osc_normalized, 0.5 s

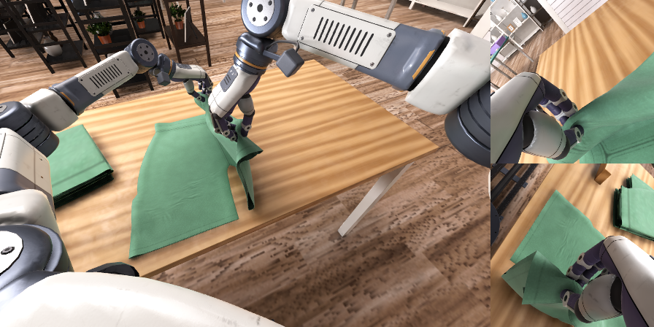R 442 169 228, 15 -17 -97, -63 74 -23, 2, tips 15 41 123, 21 57 125, 4 58 124, -12 54 122, -28 55 109. L 661 394 127, 20 -15 -97, -77 59 -25, 1, tips 16 -42 122, 20 -57 125, 4 -57 124, -13 -54 122, -28 -56 109. Base. Head 22 50. Camera 122 29 543, 60 24 -77, 37 -93 0

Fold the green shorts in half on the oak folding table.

[0.143, -0.130, 0.001, 0.000, 0.000, 0.000, 1.00, 0.000, 0.000, 0.000, 0.000, 0.000, 0.000, 0.000, 0.000, 0.000, 0.000, 0.000, 0.000, 0.000, 0.000, 0.000, 0.137, -0.141, 0.002, 0.000, 0.000, 0.000, 1.00, 0.000, 0.000, 0.000, 0.000, 0.000, 0.000, 0.000, 0.000, 0.000, 0.000, 0.000, 0.000, 0.000, 0.000, 0.000, -0.136, 0.128, -0.002, 0.000, 0.000]
